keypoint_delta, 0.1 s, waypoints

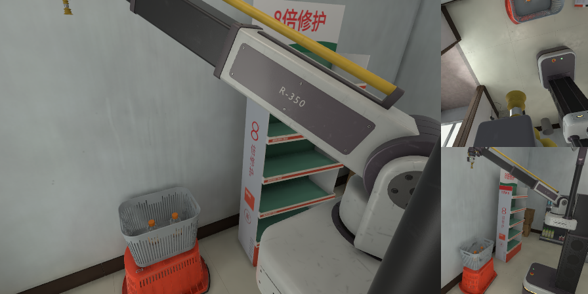R -460 -62 793, 0 100 0, 89 0 46, 40. Camera 1362, 1 43 90, 100 -1 0

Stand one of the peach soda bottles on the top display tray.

R512538509500500499499500499
